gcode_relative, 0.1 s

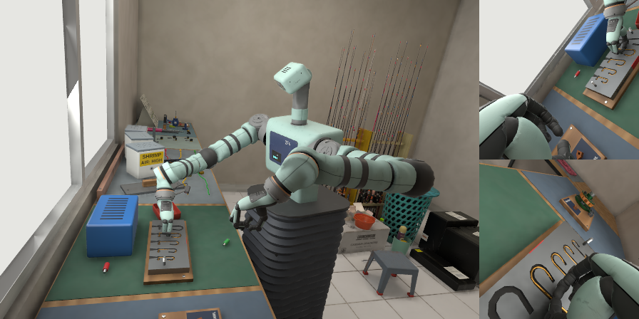R 582 70 27, 0 -1 -100, 26 97 -1, 0, tips 14 32 90, 17 43 91, 6 37 57. L 489 399 216, 0 0 -100, -90 43 0, 1, tips 15 -29 90, 15 -50 92, 5 -36 62. Base. Camera 819 903 569, -48 -83 -29, -88 46 12

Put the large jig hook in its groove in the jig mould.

T1 G91 G1 X-0.5 Y-0.3 Z-0.2
T1 M100 (index) 0.1 1.2 0.5
T2 G91 G1 X0.0 Y0.0 Z0.0 A0.0 B0.0 C0.0 S1.0
